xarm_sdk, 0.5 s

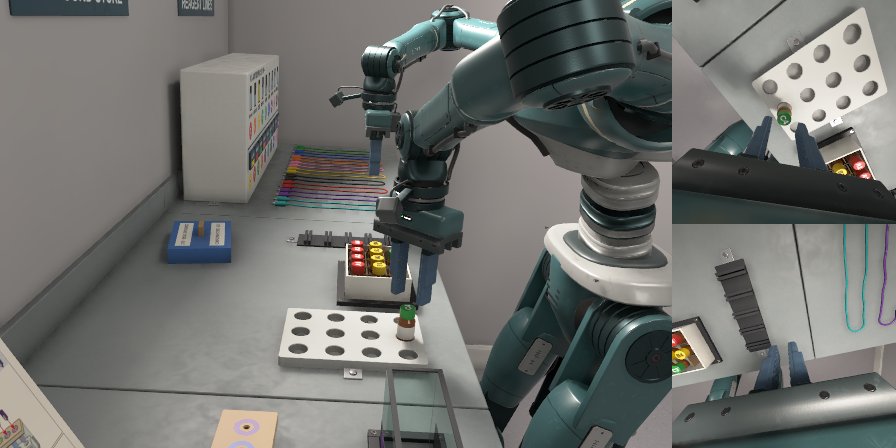R 344 -266 138, -1 0 -100, -1 -100 0, 13. L 310 196 84, 0 0 -100, 71 -71 0, 34. Base. Camera 414 942 426, 0 -95 -32, -100 -2 5
right.set_servo_cartesian([344.1, -266.3, 138.4, 179.7, 0.4, -0.3])
right.set_gripper_position(104)
left.set_servo_cartesian([309.7, 196.1, 84.3, -179.9, -0.1, 45.2])
left.set_gripper_position(259)
base.move(0.0, 0.0, 0.0)

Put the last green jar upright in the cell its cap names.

right.set_servo_cartesian([344.3, -266.4, 138.4, 179.7, 0.4, -0.3])
left.set_servo_cartesian([308.5, 196.5, 63.3, -180.0, 0.4, 45.1])
base.move(0.1, 0.0, 0.0)
